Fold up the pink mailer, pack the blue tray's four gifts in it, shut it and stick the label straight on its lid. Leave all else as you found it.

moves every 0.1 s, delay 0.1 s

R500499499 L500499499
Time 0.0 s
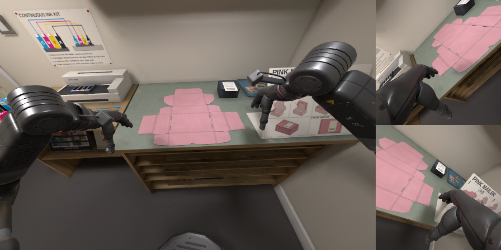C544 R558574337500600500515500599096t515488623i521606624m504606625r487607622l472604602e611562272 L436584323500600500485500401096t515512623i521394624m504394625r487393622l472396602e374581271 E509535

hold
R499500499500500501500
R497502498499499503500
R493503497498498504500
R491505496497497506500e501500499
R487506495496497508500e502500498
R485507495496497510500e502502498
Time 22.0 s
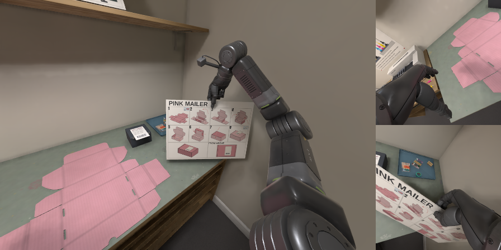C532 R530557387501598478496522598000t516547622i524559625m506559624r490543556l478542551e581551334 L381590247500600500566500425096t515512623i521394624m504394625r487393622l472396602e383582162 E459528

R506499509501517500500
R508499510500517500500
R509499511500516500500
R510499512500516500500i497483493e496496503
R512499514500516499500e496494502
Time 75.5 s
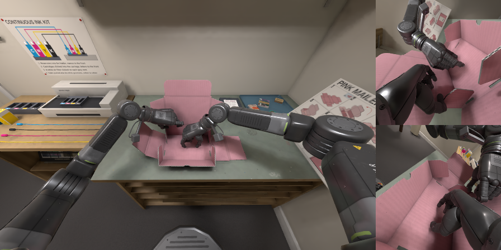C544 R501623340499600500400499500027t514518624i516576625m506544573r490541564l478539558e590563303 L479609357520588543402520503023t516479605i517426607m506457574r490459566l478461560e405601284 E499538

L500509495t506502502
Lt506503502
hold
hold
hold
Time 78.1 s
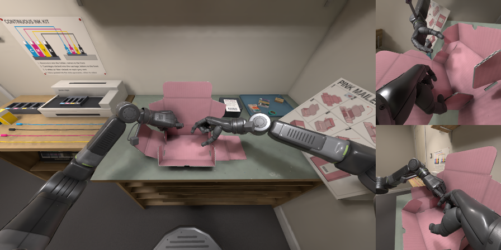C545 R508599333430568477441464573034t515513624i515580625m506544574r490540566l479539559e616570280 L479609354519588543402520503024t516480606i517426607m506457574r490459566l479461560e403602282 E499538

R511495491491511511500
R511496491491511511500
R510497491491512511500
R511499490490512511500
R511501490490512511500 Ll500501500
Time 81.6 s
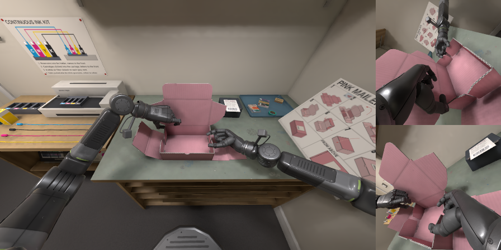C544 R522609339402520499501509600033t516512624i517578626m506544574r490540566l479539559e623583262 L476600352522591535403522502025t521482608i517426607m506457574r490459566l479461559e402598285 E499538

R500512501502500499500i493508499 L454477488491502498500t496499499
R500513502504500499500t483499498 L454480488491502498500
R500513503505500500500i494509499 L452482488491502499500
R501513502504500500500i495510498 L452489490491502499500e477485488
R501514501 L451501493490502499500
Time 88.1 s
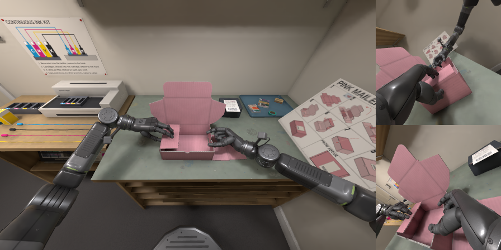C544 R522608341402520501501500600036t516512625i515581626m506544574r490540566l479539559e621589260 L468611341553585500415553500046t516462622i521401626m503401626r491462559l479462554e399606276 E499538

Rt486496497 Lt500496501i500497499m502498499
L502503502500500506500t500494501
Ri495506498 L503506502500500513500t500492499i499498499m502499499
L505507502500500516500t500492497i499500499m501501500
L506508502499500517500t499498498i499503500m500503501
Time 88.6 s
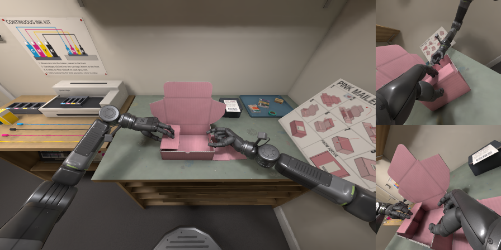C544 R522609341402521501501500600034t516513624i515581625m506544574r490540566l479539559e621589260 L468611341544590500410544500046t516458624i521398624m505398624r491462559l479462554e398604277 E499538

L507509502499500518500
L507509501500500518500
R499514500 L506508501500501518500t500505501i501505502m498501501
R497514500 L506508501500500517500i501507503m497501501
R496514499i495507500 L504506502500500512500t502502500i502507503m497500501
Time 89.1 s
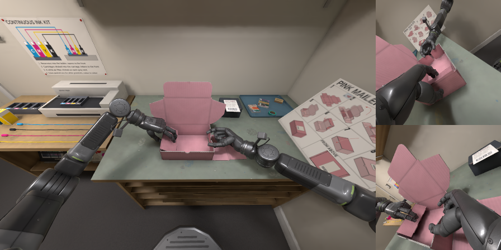C544 R521608341402520501501500600034t516512624i515580625m506544574r490540566l479539559e621589260 L469614341515599500401515501047t515462623i521402625m504400626r491462558l479462554e399598284 E499538

R495514499 L501505502499500506500t502497498i501504502m499500500r499501501
Rt486496499 Lt502494498i500499500m501500499
R498514500 Lt502490497i499493498m502500499r498501502
L500504501
Ri495505499
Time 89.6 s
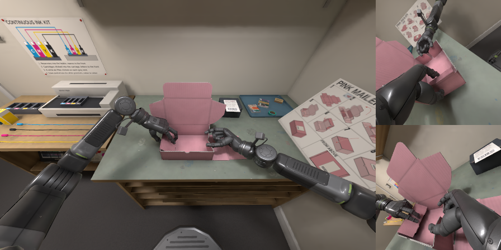C544 R520609340402520501501500600036t516512625i515581626m506544574r490540566l479539559e621589262 L469615341507600501400507501046t516463623i521403627m504401625r489463558l479463554e400595286 E499538

Lt499498501i500493498r502499500
Lt499495500i500493498
Rt486497498 Lt498492499i500493498m500511500r503498500
Lt499490497i501508502m500515500
Ri495505498 Lt499492497i502516504r500500501
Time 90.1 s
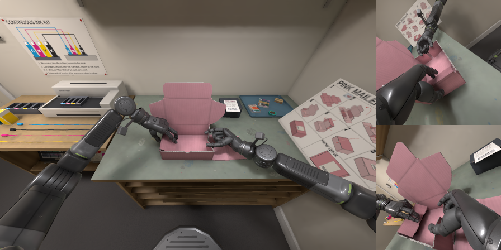C544 R520609340402520501501500600035t516512625i515581626m506544574r490540566l479539559e621589262 L469615341507600500400507501048t515462624i521395625m504404625r492461558l479462554e400595286 E499538

Rt486497498 Lt499496498i504516504r498502501
Lt499499498i502516502r497503502
Lt499500499i502517501m500504500r497503502
Ri496508499 Lt499499498i501517500m500505500r497502502
Lt500495497i499517499
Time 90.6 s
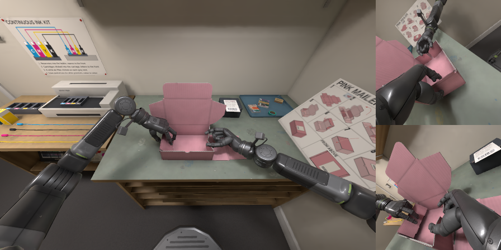C544 R520609340402520501501500600033t517513624i515579625m506544574r490540566l479539559e620589262 L469615341507600500400507500031t515464624i525420630m504416625r489464559l479463554e400595286 E499538

Lt501491496i497516498r499499502
Rt485496498i495509500 Lt502487496i496516497r501498502
hold
Lt501497502i497516497r503498500
Ri496508499 Lt502495502
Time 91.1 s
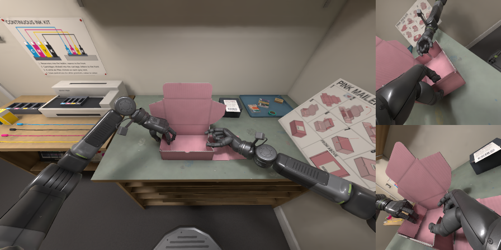C544 R520609340402520501501500600033t517513624i515580626m506544574r490540566l479539559e621589262 L469615341507600500400507500024t515463623i523429629m504419625r490462559l479463554e400595286 E499538

Rt485495498i496508499 Lt503493501i498505499m500504500r502498499
Lt503490499i499515497m500508502r501500499
Lt503488497i499516497m500514497r499501500
Ri496509499 Lt501493498m500515496r497503500
Lt499502499m500515495r497503501
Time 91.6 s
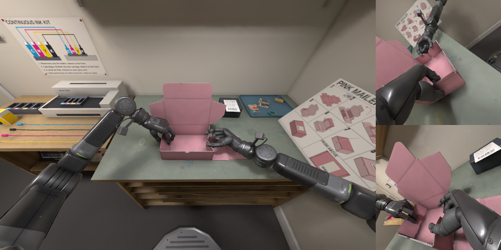C544 R520609340402520501501500600034t517513624i515580626m506544574r490540566l479539559e620589262 L469615341507600500400507501019t515464626i523431629m504430624r491462558l479462554e400595286 E499538

Rt484495499 Lt497508499m500514494r497503501
Lt497511499m501514493r498501502
Rt484494498 Lt497506499m501513493r499499502
Lt500495499i499512497m501513493r500497501
Lt502490499i499512496m500513493r502496501
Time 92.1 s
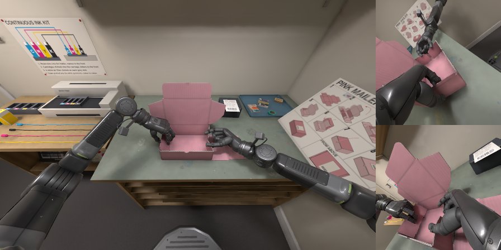C544 R519609340402520500501501600034t517513625i515580626m506544574r490540566l479539559e620589262 L470615340508600500400508501022t512475625i522437628m504438621r489464559l478463554e400596286 E499538

Lt503490499i499513496r503496500
Lt504488499
Lt506482497r502500500
Ri496510498 Lt507478495r500503499
Lt508473492r498505499
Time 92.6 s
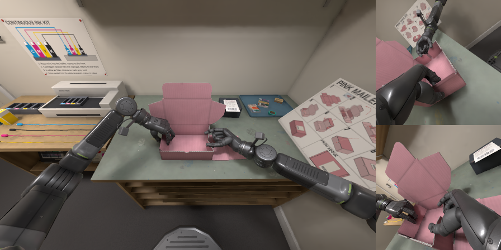C544 R519609340402520500501501600034t517513625i515580626m506544574r490540566l479539559e620589262 L470615340507600500400507501015t514468626i522438628m503439621r492460559l479462554e400596286 E499538

Lt509472491r497506498
Rt483494498 L495502502500499500500r497505499
Ri495511499 L495502502499499494500
L494502502499499487500
L493502502499499483500t500497498r501496501
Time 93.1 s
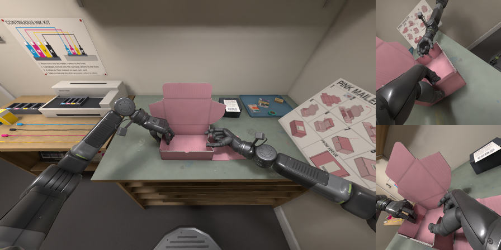C544 R519609340402520500501501600034t516512625i515580625m506544574r490540566l479539559e620589262 L470615341513599500401513502014t515466626i522437628m503438621r489466558l478463554e400596286 E499538

Rt483495497i495511499 L493502501499499482500t500494496r502494502
L492502501498499482500t499495495r502494503
L492501502498499482500t500490495r501494503
Ri495511499 L493501502499499488500t502484494i499512496r500497502
Lt503479494i499512496r499501500e496501495
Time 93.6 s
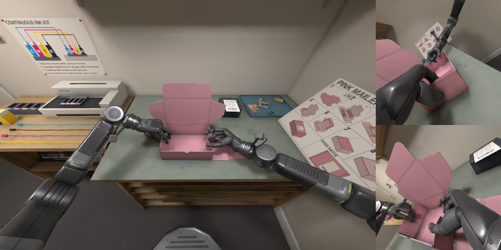C544 R519609340402520500501501600033t516513624i515580625m506544574r490540566l479539559e620589262 L469614341542591500409542501015t514469624i522439627m503439621r491458560l479463554e398603278 E499538

L496501502499499505500
Rt483493498 L498501502499499513500
L499502502499499517500t504481494r499506497
L500503502499500518500r498506497
L500504501499500518500r498506497
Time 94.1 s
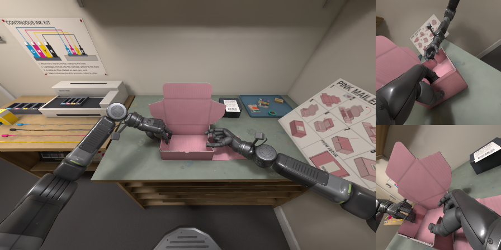C544 R520609340402520500501501600035t516512624i515581626m506544574r490540566l479539559e620589262 L469615341527596500404527501012t515466624i523439627m503439620r490462559l479463554e398600281 E499538

L500504501499499517500r498504497
L499504501499499512500r500502499
Rt482494497 Lm501510495r501498501
L497503501500500502500
Lr501496502
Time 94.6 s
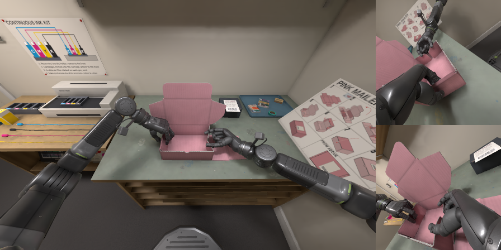C544 R519609340402520500501501600034t516513624i515581626m506544574r490540566l479539559e620589262 L470615341508600500400508501009t515465624i522441627m503441619r490465557l479463554e400595286 E499538

Lr500496502
Lm502512492r500498501
hold
Lr500501500
hold
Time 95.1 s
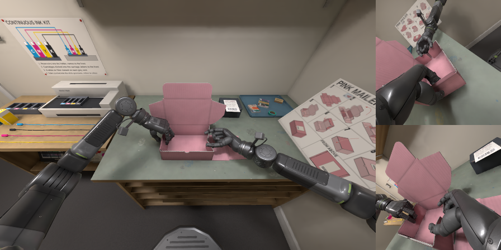C544 R519609340402520500500501600034t516513624i515581626m506544574r490540566l479539559e620589262 L470615341507600500400507501009t515466624i522441626m504442618r490462559l479462554e400595286 E499538

Lr499501500
Lr499501500
Lr498501500
Ri496510498
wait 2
L496502501499499493500
Rt481493498 L494502501499499485500
L493502501499500481500
Ri495512499 L493502501499500480500r502499500
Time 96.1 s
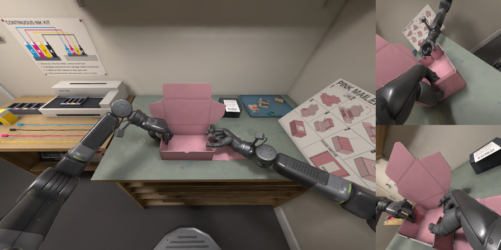C544 R519609340402520500501501600034t516512625i515580625m506544574r490540566l479539559e620589262 L469615341520598500402520501009t515466624i522442626m504442618r489463559l478463554e399597284 E499538

L493502502499499480500r503499499
Rt481495497 L493501502499499481500r503499499
L495501502499499488500m501513491r502500498
Rt482495496 L497500502499499496500t503483494r500501498
L499500501499499506500m500515490r498502498
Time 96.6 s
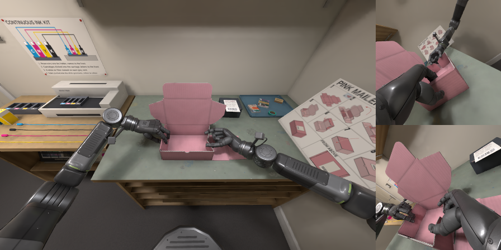C544 R520609340402520500501501600035t516512625i515581625m506544574r490540566l479539559e620589262 L469615341546589500411546501010t515466624i522441627m505439620r492461559l479462554e398604277 E499538

L500501501499499513500
Rt482494497 L501501501499500518500
L502502502499500519500r499499502
L502503502499499520500r498498505
L501504502499499518500t504483494
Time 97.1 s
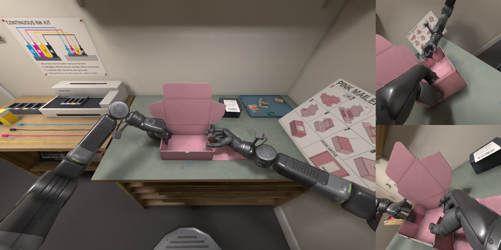C544 R520609340402520500501501600034t516513624i515581625m506544574r490540566l479539559e620589262 L469615341521598500402521501008t514465624i522442626m501442618r490463557l479463554e398599282 E499538

Rt481493497 L500504502499499512500r499497505
L498503502m503511494r500498503
Li499508497r501500501
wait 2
Rt481494497 L497508502
Ri496511499 L497513502
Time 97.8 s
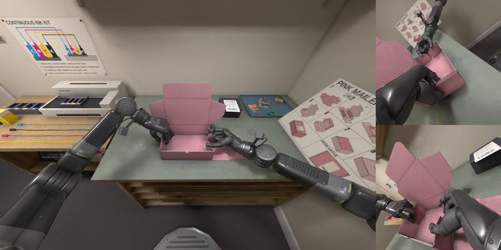C544 R520609340402520500501501600034t516513624i515581625m506544574r490540566l479539559e620588262 L470615341508600500400508501008t515466624i522444626m502443617r490461561l479463554e400595286 E499538

L497518501r500502497
L496522501i499508497r500503496
L496523501t502482494r500504496
Li499508497r500505497
L494521501497499501500r500505498
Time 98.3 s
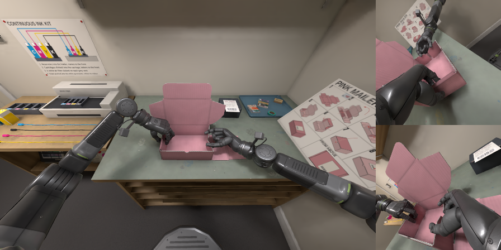C544 R519609341402520500501501600033t516514624i515582626m506544574r490540566l479539559e620589263 L470616342508600502400508502007t516468624i522446625m502446615r490462557l479463554e400596287 E499538

Ri496509499 Lt501479493i499507496r500505499
hold
hold
Rt480493497
Lt500515500i500493500m498490503r500495504
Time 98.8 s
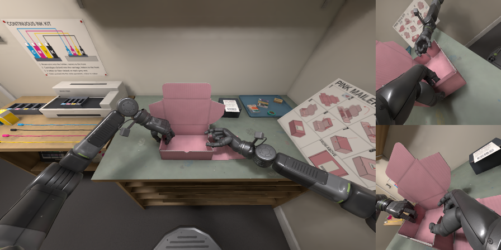C544 R519609341402520501501501600033t516514624i515581626m506544574r490540566l479539559e620589263 L470616342506600503400506503008t516469624i521447624m502446615r490465556l479463554e400595288 E499538

Lt500520499i499493500m499490503r500494503
Lt501521499i498493500m500489503
Lt499511499i497493499m499489502r500500507
Ri497509498 Lt499498500i498493499m498490502
Rt481494497 Lt499493501i500493499m497490501r499501508
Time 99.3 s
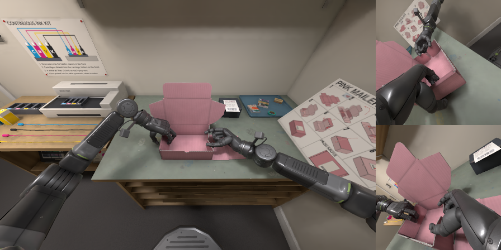C544 R520609341402520501501501600034t515513624i515581626m506544574r490540566l479539559e620589263 L470617342507600503400507502040t516489623i519435623m501432618r490458554l479463554e400596287 E499538

Lt500493501i504493499m498492500
Ri496508499 Li505493499r498501508
Lt500498500i506491499
Ri495507499 Li506492501
Ri495506499 Lt500499500i503497502r501501508
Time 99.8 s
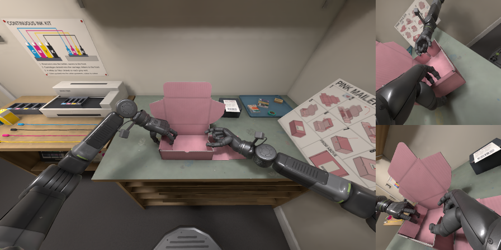C544 R520609341402520501501501600035t515513624i516583625m506544574r490540566l479539559e620589263 L470617342507600504400507501044t515481624i525422622m499422619r488458554l479463554e400596286 E499538

Li498506502r502501508
Ri495505500 Li495508501r503500508
Li494509500
Li495512499
Ri495504499 Li496511498r499501507
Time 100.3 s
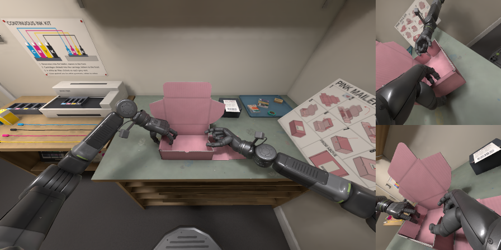C544 R520609341402520501501500600036t515512624i515583626m506544574r490540566l479539559e620589263 L470617342507600504400507501041t515480624i521427624m499422619r491457555l479462554e400596286 E499538

L496511501i498507497r497502506
Rt482495497 L496503501i500497498
Ri495504499 L496497501i503490500r497503504
L497491502i505488502r498504501
L499492502i506485502r499505498
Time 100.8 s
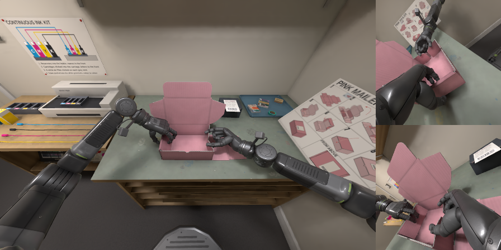C544 R520609341402520501501500600035t515512624i515580626m506544574r490540566l479539559e620588262 L469615341507600501400507501041t515480624i520427622m499422619r488460560l479463554e400595286 E499538

L500495501i507490501r502504498
Rt483496498 Li504496501r502501499
Li499506500m500500501
Li495509500
Rt483497497 Li496508499m500501501r500499500
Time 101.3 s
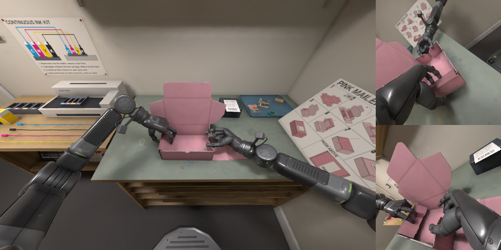C544 R520609341402520501501500600035t515512625i515580626m506544574r490540566l479539559e621588262 L469613341507600500400507501045t515480624i526419624m498422619r490463559l479463554e400594287 E499538

Rt484497497 Li495511498
Li496514497
L499502501i496514497m500500499
Ri496506499 Li499511498
Rt484496498 Li501505500
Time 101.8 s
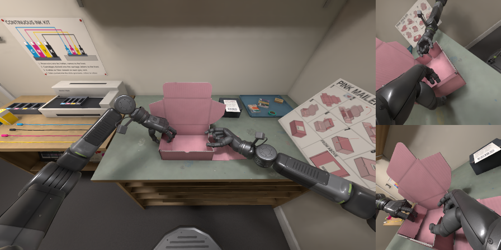C544 R520609341402520501501500600034t515513624i515580626m506544574r490540566l479539559e620589262 L469614341507600500400507501038t515480624i519431622m499423619r490462559l479463554e400594287 E499538

Ri495507498 Li504498501
Li505492502
Lt500490500i501491500m505497503
Ri495508499 Lt500483500i496490499m504496503
Li495491498m505496503
